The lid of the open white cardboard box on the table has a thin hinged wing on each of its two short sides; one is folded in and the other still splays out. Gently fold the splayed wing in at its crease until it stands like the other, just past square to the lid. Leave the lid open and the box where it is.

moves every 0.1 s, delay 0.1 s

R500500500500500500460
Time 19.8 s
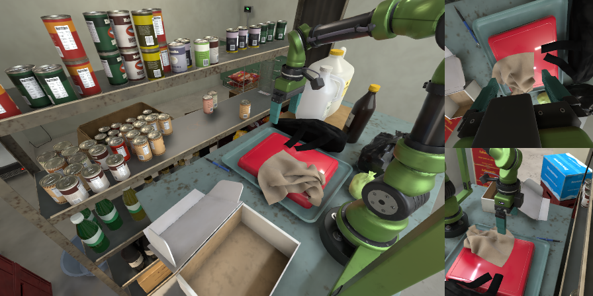C539 R548587396500600500576500565094e584512329

R495501495500494500460
R487503487500484500460
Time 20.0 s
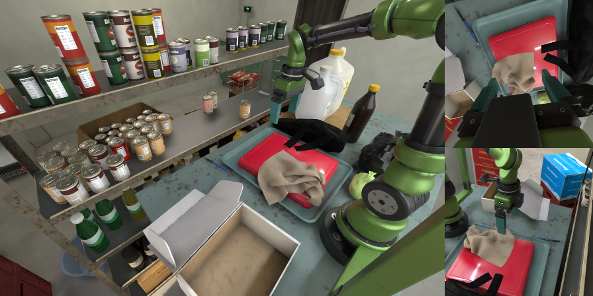C539 R548587396500600500575500566094e584512329

R478506479500474500460
R471509473500468500460
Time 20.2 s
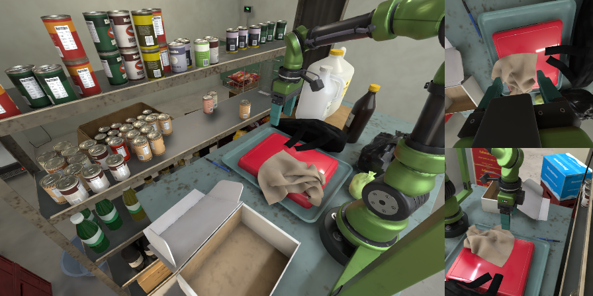C539 R545588392500600500564500577067e584512328

R467512469500464500460
R467514469500463500460
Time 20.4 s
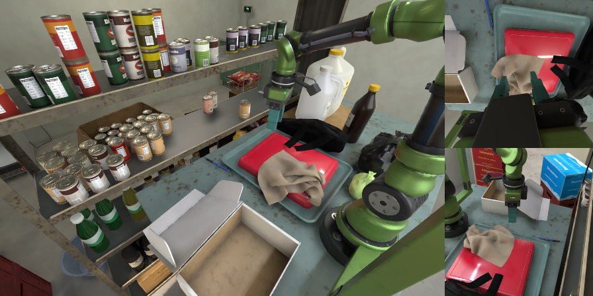C539 R538590386500600500543500590040e583511327

R468516470500463500467
R469519470500464500500
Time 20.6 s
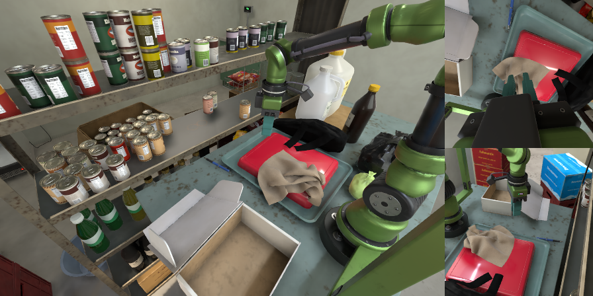C539 R531594379500600500516500599011e583511326

R470521471500464500500
R471523472500463500500
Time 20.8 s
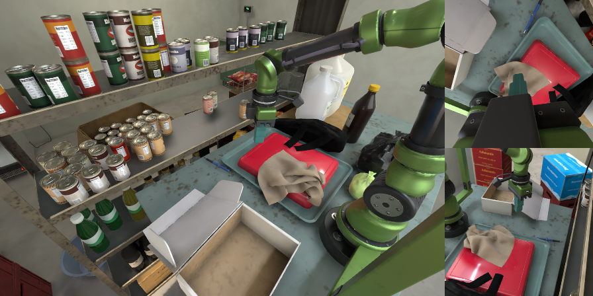C539 R524598373500600500489500599000e581512327

R473526475499463501500
R476528477499464501500
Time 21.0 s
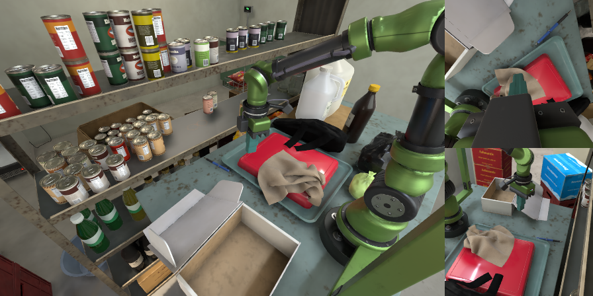C539 R518603367500600500462500592000e578512328

R481526482500468500500
R487522488500474500500
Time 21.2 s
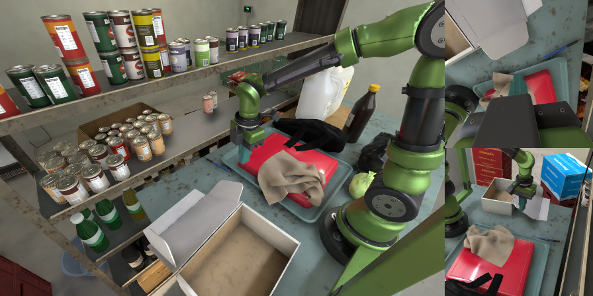C539 R513609362500600500439500579000e574513331

R493515493500484501500
hold
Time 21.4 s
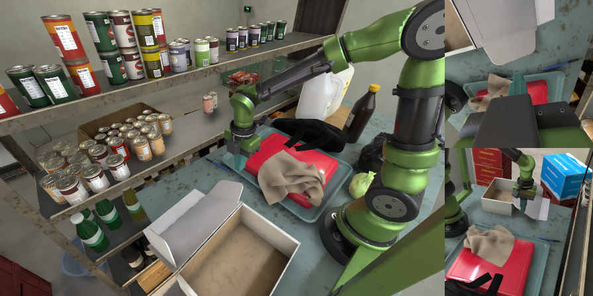C539 R511614360500600500426500568000e571514333

R500501500500499500500
hold
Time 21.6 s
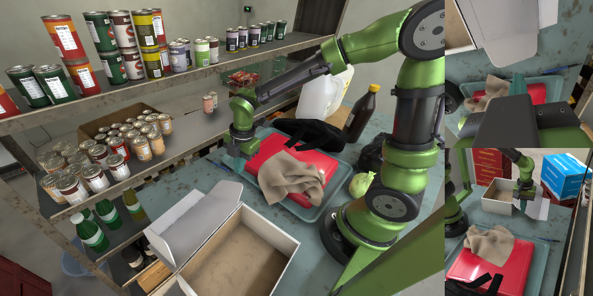C539 R511614360500600500425500566000e571515333

hold
R500508500
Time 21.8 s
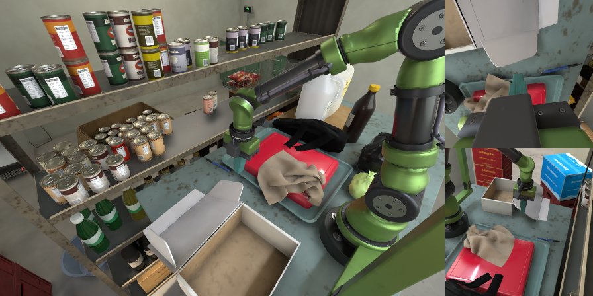C539 R511614360500600500424500566000e571515334

R499521500
R499529499
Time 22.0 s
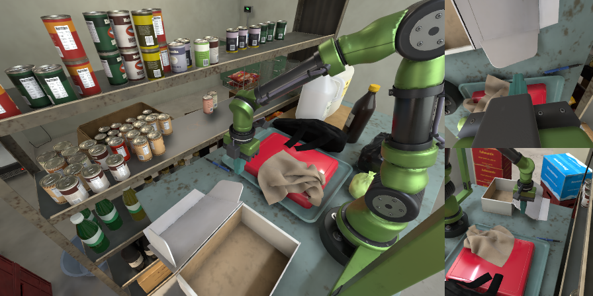C539 R511617360500600500425500566000e570515334

R498530498
R498526497
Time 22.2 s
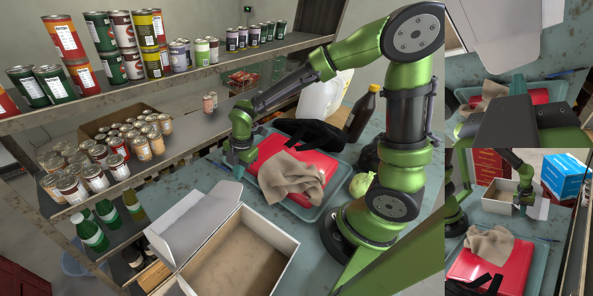C539 R510624360500600500425500566000e567516337

R497519496
R495508496
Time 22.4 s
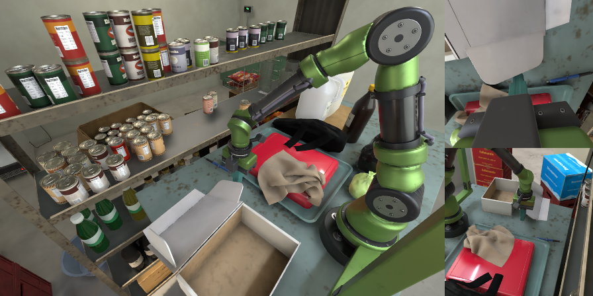C539 R510629359500600500425500566000e564518339

R495499496
R493491497
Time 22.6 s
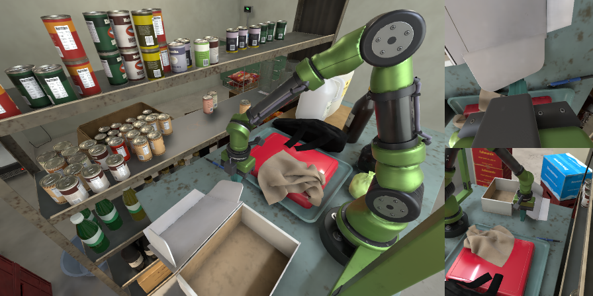C539 R509630358500600500425500566000e562519340

R491485498
R490483497
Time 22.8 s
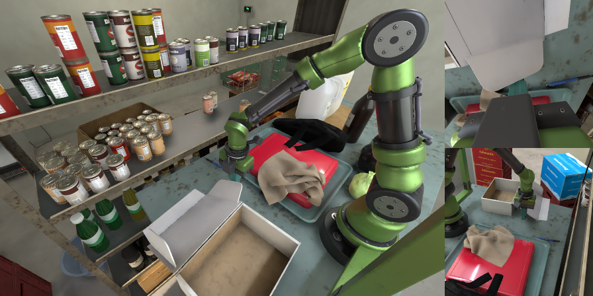C539 R507628357500600500425500566000e562519339

R489484496
R487486494
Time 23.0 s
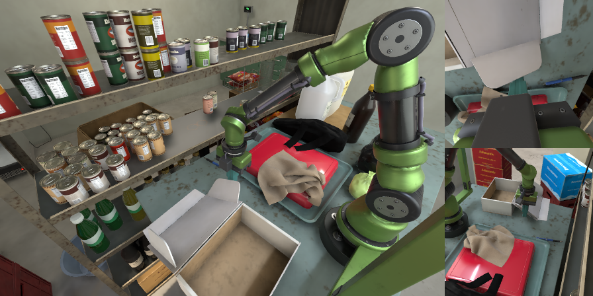C539 R505624357500600500425500566000e563518338

R486488492
R486491490
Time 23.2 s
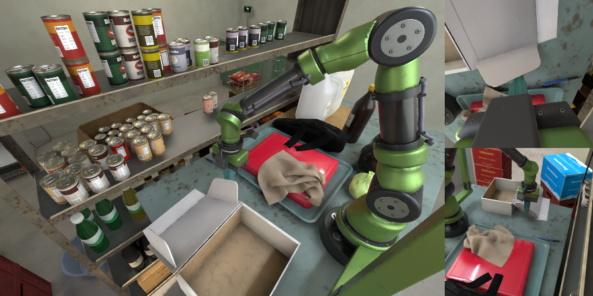C539 R502621355500600500425500566000e563518337

R486493489
R487495489
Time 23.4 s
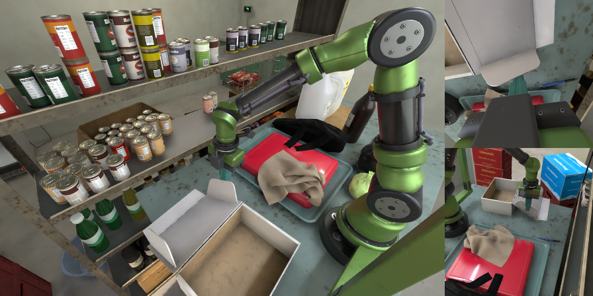C539 R499619353500600500425500566000e562518337

R489498490
R491499491
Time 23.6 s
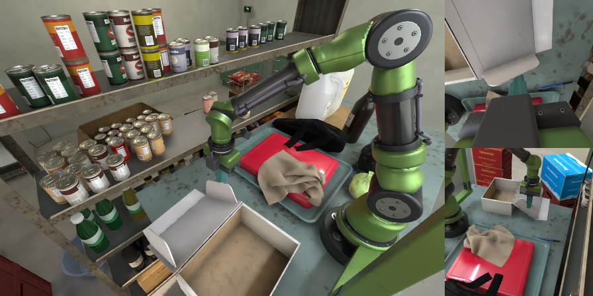C539 R497618351500600500425500566000e561519336

R493500493
R496500496
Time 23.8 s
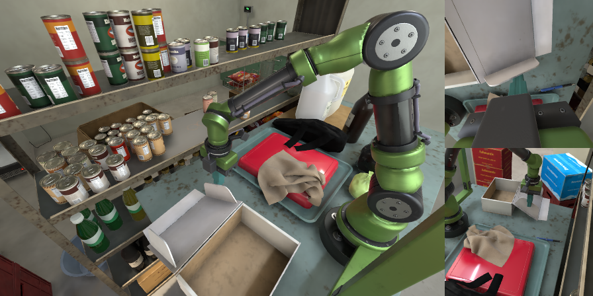C539 R495618349500600500425500566000e560519336

hold
R500500499
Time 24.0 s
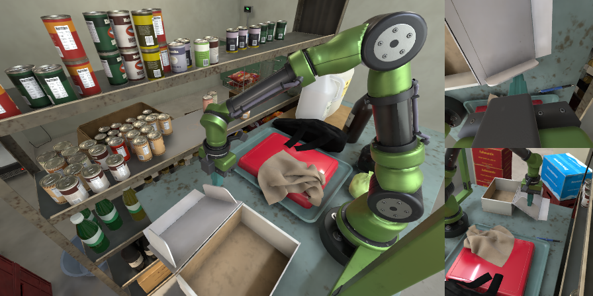C539 R494618348500600500425500566000e559519336

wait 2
R502498502
R505495506500500500540
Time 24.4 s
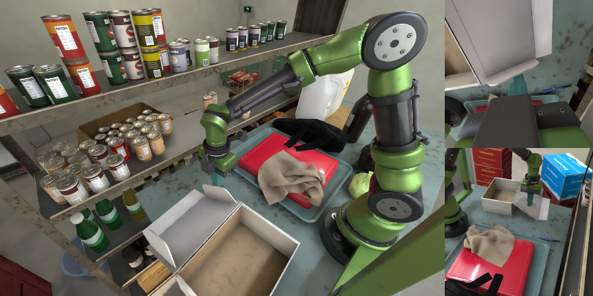C539 R494618348500600500425500566000e559519336

R507486508500500500540
R507476509500500500540
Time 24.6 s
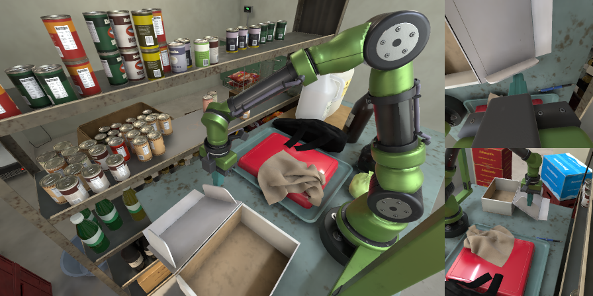C539 R495617349500600500425500566000e560519336

R506468508500500500540
R505462506500500500540
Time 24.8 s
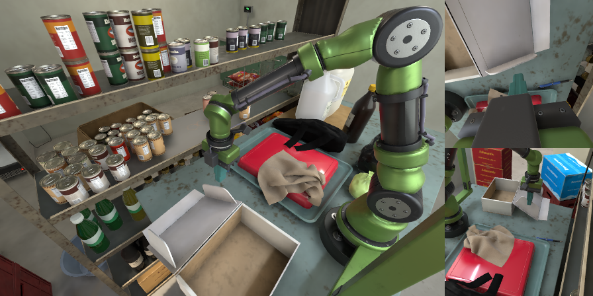C539 R497612351500600500425500566000e563517335

R504461504500500500540
R502465502500500500540
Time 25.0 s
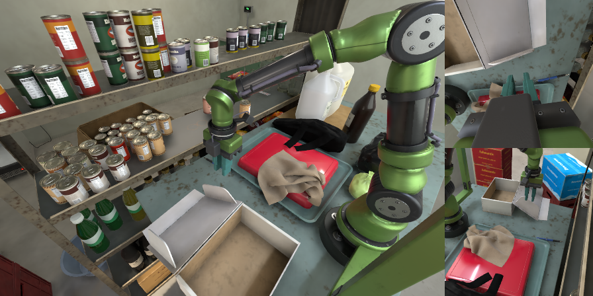C539 R498604352500600500425500566028e567516333

R501476501500500500540
R500489501500500500537
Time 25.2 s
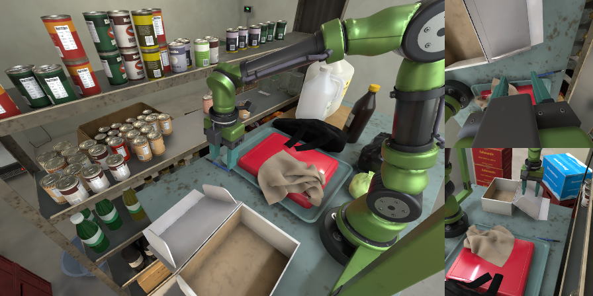C539 R498596353499600500425500566056e569515331

R500498501
hold
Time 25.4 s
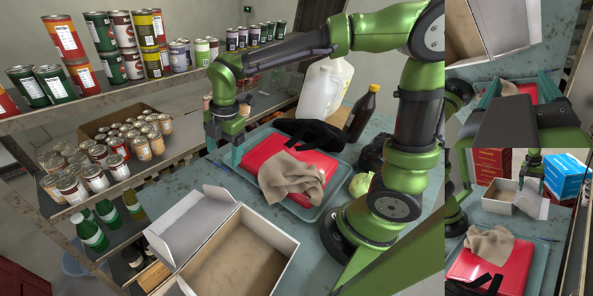C539 R498594353499600500425500566085e570514330

hold
hold
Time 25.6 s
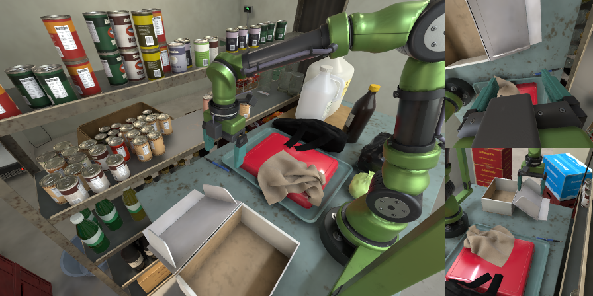C539 R498594353499600500425500566093e570514331

hold
hold
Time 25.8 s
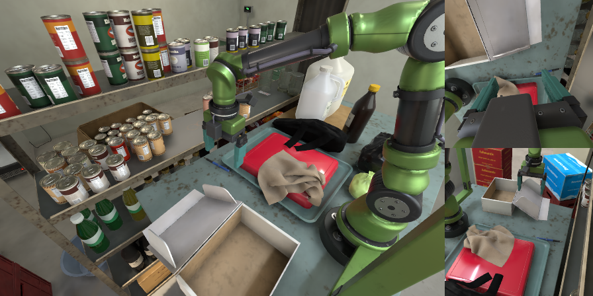C539 R498594353499600500425500566093e570514331

hold
hold
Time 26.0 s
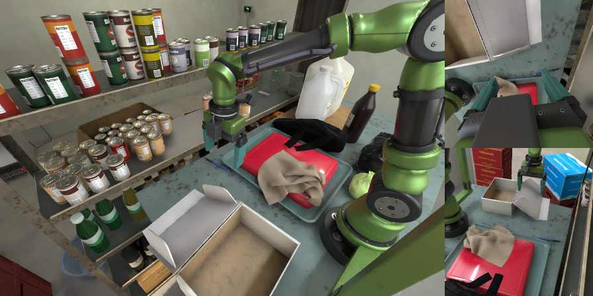C539 R498594353499600500425500566093e570514331

hold
hold
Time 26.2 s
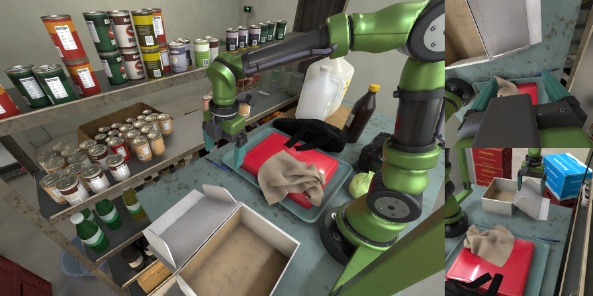C539 R498594353499600500425500566093e570514331

done
